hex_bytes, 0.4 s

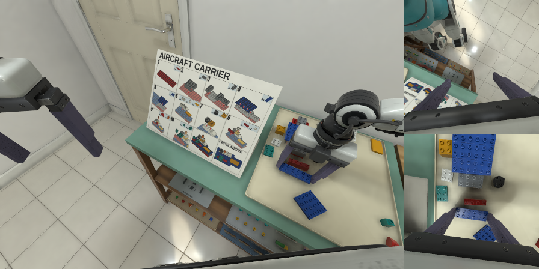R 303 470 240, 0 100 0, 85 0 -53, 95. L -274 254 169, 0 100 0, -100 0 -9, 128. Base. Camera 498, 0 77 64, 100 0 0

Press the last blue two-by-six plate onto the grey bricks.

ACA789653809802784587800800800800800800000800800800
